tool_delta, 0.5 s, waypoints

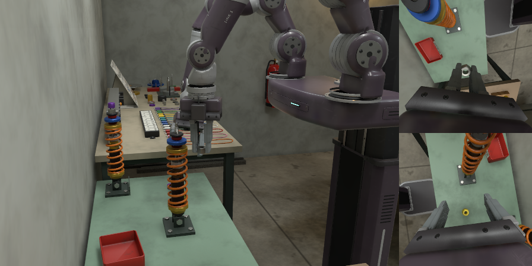R -44 382 1117, -7 86 -50, -96 -20 -20, 84. L 5 281 853, 1 100 0, 98 -1 -18, 21. Base. Camera 1274, 0 28 96, 100 0 0

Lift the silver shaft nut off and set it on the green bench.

R595503473472529552500 L482512677500499551479 B500500500
